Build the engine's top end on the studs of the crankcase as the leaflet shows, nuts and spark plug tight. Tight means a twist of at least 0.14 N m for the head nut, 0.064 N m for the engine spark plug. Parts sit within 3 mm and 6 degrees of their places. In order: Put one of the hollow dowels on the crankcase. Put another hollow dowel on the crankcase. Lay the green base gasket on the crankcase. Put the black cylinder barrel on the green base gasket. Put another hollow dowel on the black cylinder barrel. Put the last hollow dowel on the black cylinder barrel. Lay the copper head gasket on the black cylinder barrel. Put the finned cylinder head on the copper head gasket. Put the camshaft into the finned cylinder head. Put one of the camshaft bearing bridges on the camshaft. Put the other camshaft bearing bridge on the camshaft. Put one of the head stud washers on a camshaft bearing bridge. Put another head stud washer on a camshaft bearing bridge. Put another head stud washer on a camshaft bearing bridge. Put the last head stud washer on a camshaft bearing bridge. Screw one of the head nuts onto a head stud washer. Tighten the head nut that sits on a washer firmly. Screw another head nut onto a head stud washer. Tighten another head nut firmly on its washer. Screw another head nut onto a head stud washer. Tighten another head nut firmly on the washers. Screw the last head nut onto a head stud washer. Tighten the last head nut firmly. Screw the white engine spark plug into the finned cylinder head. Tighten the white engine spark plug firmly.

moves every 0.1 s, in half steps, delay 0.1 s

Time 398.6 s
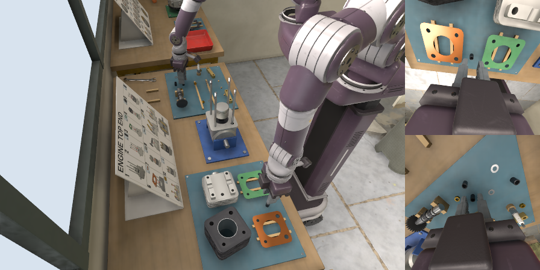C548 R473692510501600500521500598024e510576502 L549682346500600500482500598024e551555347

R502506501
hold
hold
R502498501500500500497
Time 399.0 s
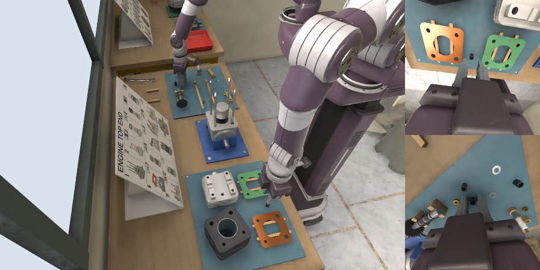C548 R473694510501600500521500598024e510578502 L549682346500600500482500598024e551555347

R502498501500500500496
hold
R502498501500500500497
hold
